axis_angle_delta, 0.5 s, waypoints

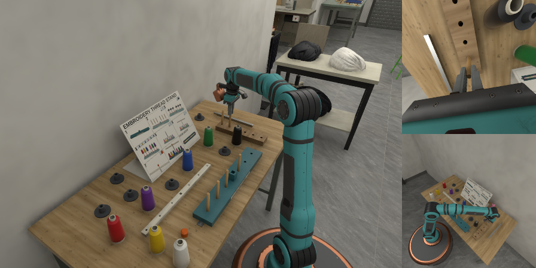R 562 -520 130, 0 0 -100, 10 99 0, 11. Base. Camera 127 733 883, 37 -74 -57, -89 -45 1

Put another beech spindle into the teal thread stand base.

position: -2.3 7.4 5.0; gripper: 0.0
base: 0.0 0.0 0.0
